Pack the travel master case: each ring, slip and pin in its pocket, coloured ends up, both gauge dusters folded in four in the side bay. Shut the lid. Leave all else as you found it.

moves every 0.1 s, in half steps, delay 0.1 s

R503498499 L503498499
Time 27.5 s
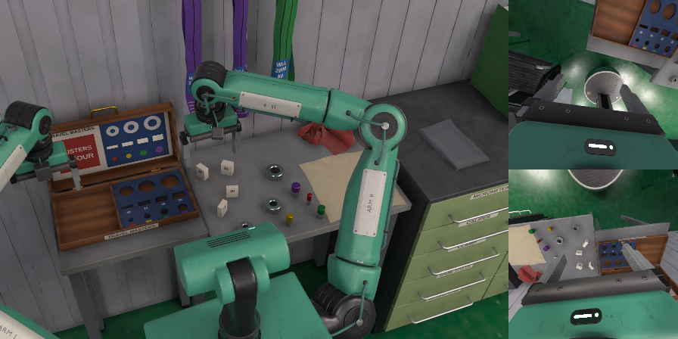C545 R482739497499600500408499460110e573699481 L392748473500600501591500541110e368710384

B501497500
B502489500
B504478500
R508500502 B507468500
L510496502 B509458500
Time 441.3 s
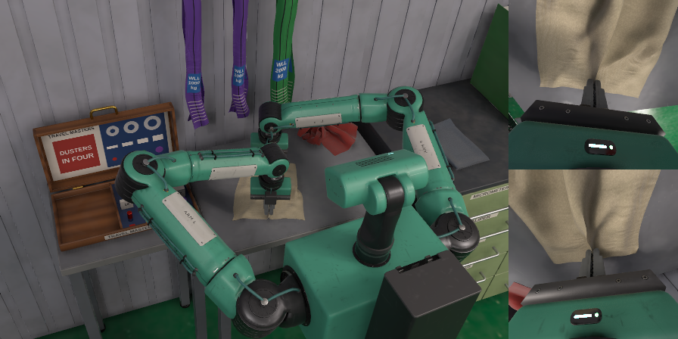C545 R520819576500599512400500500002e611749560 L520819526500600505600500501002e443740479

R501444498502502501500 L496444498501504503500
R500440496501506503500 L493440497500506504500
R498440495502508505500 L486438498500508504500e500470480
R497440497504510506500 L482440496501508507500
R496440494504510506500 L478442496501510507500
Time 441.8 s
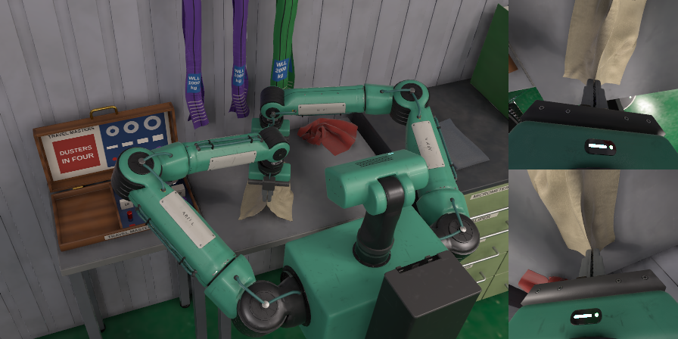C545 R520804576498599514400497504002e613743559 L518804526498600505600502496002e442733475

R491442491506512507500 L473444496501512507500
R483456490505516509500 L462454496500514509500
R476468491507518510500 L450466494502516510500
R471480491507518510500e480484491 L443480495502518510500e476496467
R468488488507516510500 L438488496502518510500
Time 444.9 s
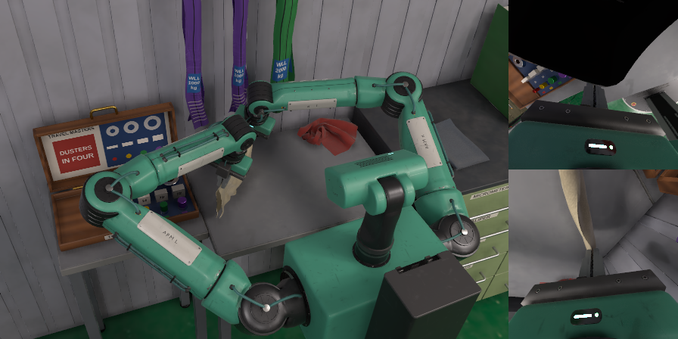C545 R504790570487595527409478536002e604733554 L486790524481597513591523465002e429731454

R509524495 L509522495
R513532495 L512532492
R521534492499500502500 L522536490
R530534487 L530534487
R538532485497498501500 L535532486
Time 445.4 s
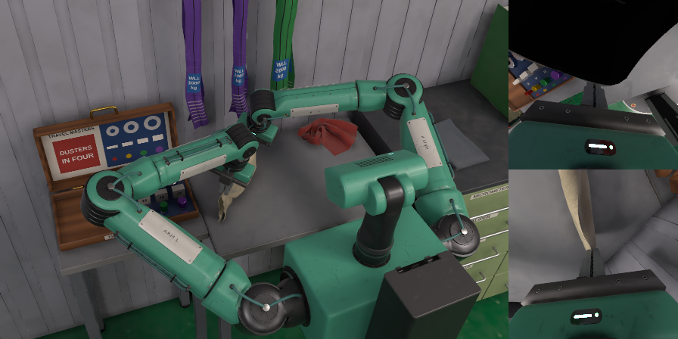C545 R507797569487595527409477536002e607736555 L489797523481597513591523465002e430733456

R539530483 L538530485
R538530485497500501500e530508507 L535530486
R536530484496500500500 L535530486
R536528484495500502500 L538530485
R538528485497500503500 L538528485
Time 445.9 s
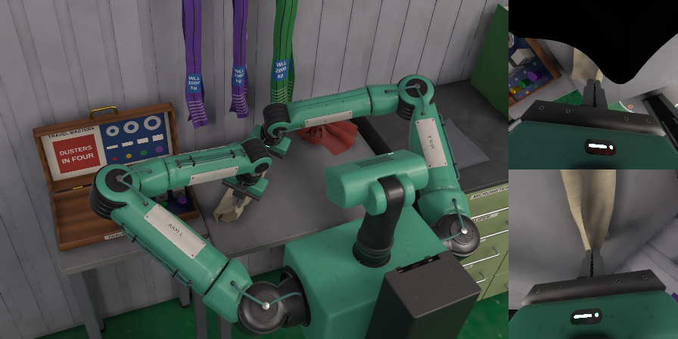C545 R516806565486596525409477535002e616738557 L498806519481597513591523465002e433734463

R538528485497498503500 L539528483499500502500e522500532
R538526485495498502500 L539526483
R541526484494500504500 L539526483499500502500
R539526483494500504500 L538526485499500502500
R536524484496498505500 L535524486499500502500
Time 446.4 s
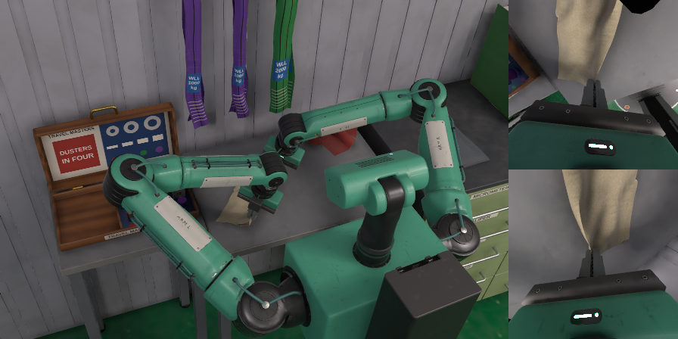C545 R526814562483596521409476535002e626742559 L508814515480597513591524465002e439735472

R531520486496498505500 L531520486501500503500
R523514489 L523514489501500503500
R514508493498500504500 L514508493501500503500
L506504496
R501502498
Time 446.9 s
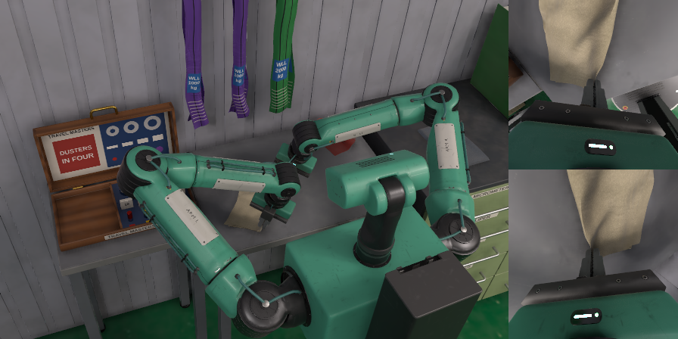C545 R534819559479596518410474535002e635746560 L516819513477597513590526465002e445736479

hold
hold
hold
hold
R503502497501500498510 L501498498500500500510
R506500496501500498518 L506496496500500500519
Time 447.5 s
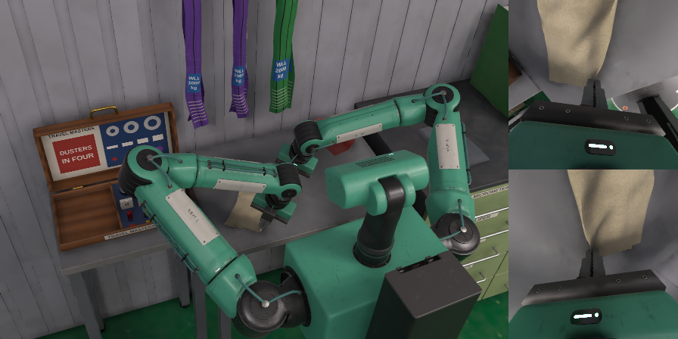C545 R534819559479596517410474535002e636746560 L516819513477597513590526465003e445736479

R509496495499500497500 L511494494498500499500
R514490493498500495505 L514490493497500497504
R514484493498500495500 L512484492498500495500
R510478493498500495500 L510480493499500493500
R504476495497500492500 L506478496499500493500
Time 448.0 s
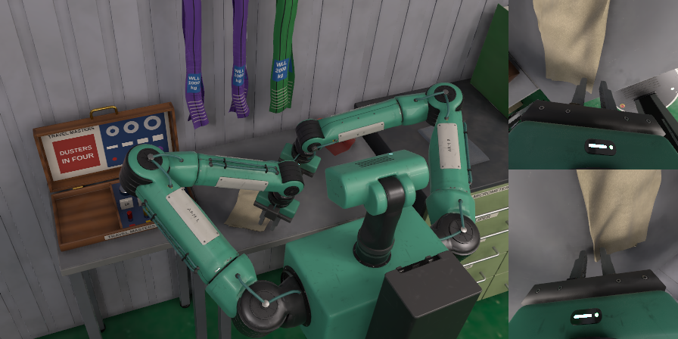C545 R537817558482597516409477535025e637745560 L519817511480597511591523465025e445735480

R501474498497500492504 L503476497497500492504
R501476498498500495500e491482496 L501476498496500494500
R503478499498500495500 L501478498498500495500
R501484498 L501484498
R501490498499500497500 L501490498499500497500
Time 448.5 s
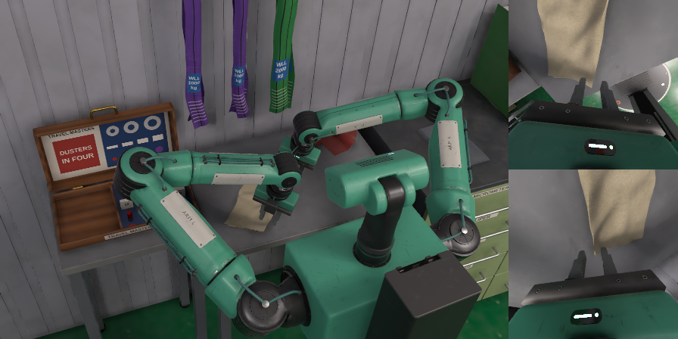C545 R537811558488598514408484536029e635741559 L519811511486599509592516464029e443734476

hold
L501498498
hold
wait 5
R500496496500504500500 L493494497498496499503
R497492492498508499504 L482486496497492497509
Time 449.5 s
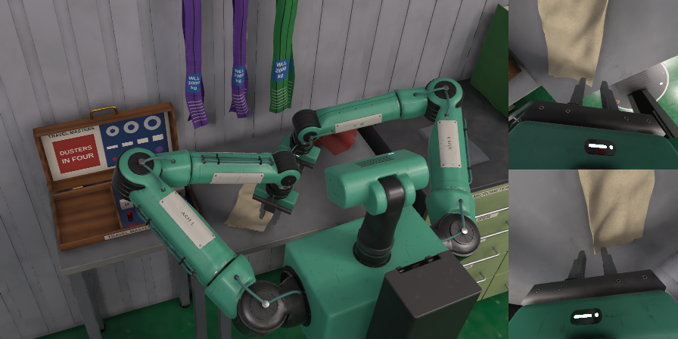C545 R537811557489598514408485536029e635740558 L519810511487599509592515464029e442734476

R493484486495516497500 L465474495494484493500e468500461
R491478481492524498504 L452464495494476489503e458498443
R491474476490530498500 L450466494494472484500
R490474473490532498500 L452474493498472481503
R488478473490532498500 L454484494501472478500
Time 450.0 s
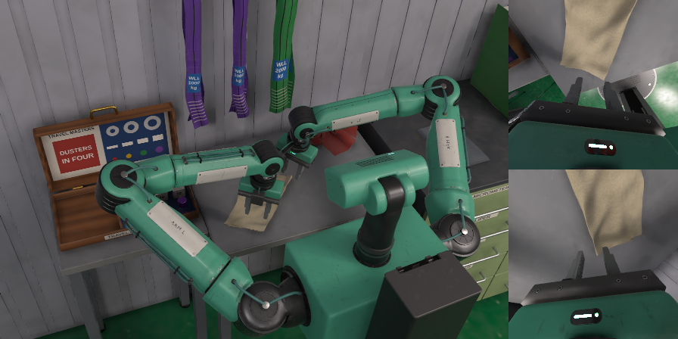C545 R536806554492599509416488552036e631737558 L510804510495600503598506480041e433735464

R489482471491532500500 L459490494502472477500
R486488467493534501500 L461490493504472478500
R487494465494534504500 L463490494504472478504
R486498465494534504500 L461490493503472479500
R486498465494534504500e483486494 L460490495503470479503
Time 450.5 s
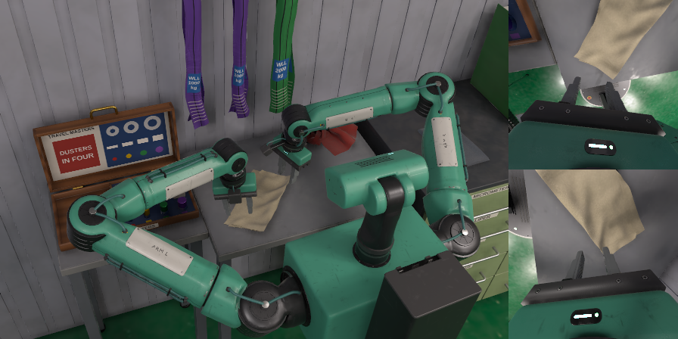C545 R532803546494600504436493576036e627734557 L498800509515599506599485506048e420743444

R486500465496534505500 L462490496504472478500
R487500465496534505500 L462490496504472478500
R487498465494534504500 L462490496502472477500
R487498465494534504500 L462490496502472477504
R486498465496534505500 L461494493506474477500e490528427
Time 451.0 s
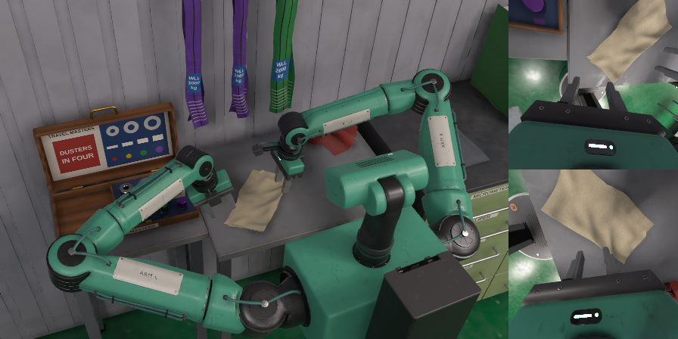C545 R528803536491600501464496593036e622731555 L487798508533593515588464530051e414752425

R486498465495532506500 L463500485509476476500
R485502466495532506500 L463510474512482475500
R485506466496534505500 L466518469514486474500
R483512466498534504500 L467524467517488473500
R483516466502534505500 L468524463520490472503
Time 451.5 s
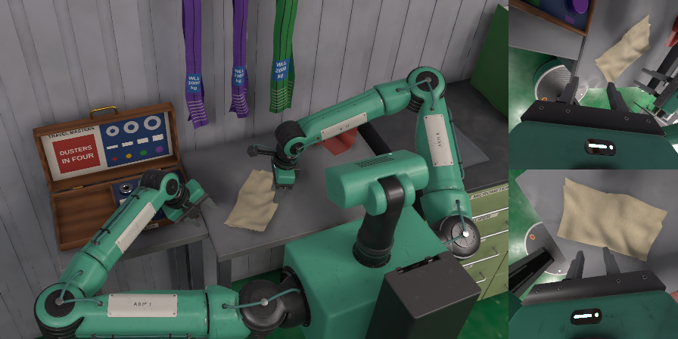C545 R523804527486599500494500600036e618728553 L476800503549581531570442542055e413763401

R483518466501534507500 L467524463520488472500
R483520466501534507500e464480483 L466524464519488473500
R483518470500532504500 L469522466516490474500
R486516474500528504500 L472518470515490476500
R491512481501520503500 L479514479510492483500
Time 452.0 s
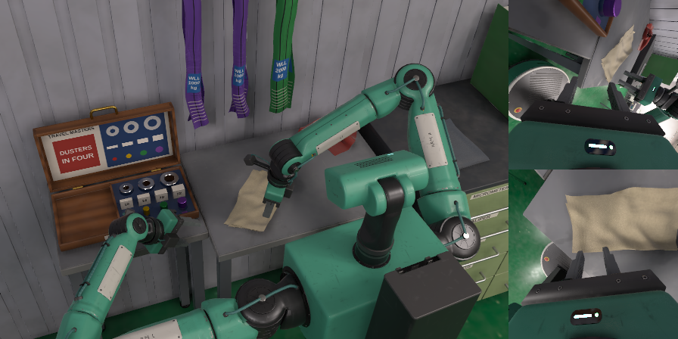C545 R518809518482598505526500597036e608723549 L467807493564559550547419535058e420773374

R495506487501512503500 L488508488507496490500
L496502494
R503500499500502500500
hold
hold
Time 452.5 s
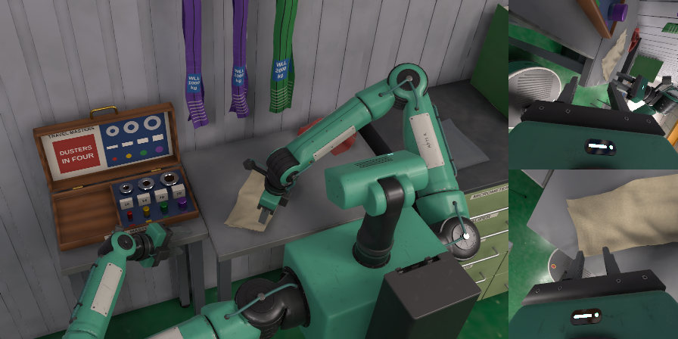C545 R516811515481598507536500593036e604722548 L463809490566550555539413532058e423775367

hold
hold
L504496500
L506496501
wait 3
R501504498
R500514496499500497500
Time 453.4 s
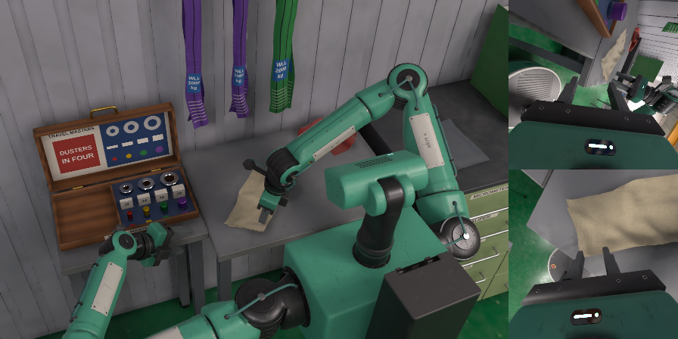C545 R516811515481598508536500593036e604722548 L464809490566550555539414532058e423775367

R500528496497500492500
R500536496496500489500
R502532496495500491500
R501518498498500495500
R503508499
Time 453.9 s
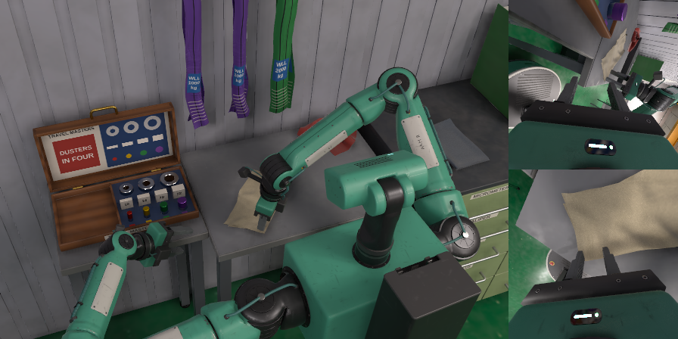C545 R515818515488599505536500593036e599726549 L464809490566550555539414532058e423775367

R503500499500500500500
R503498499
hold
R503500499
R503506499
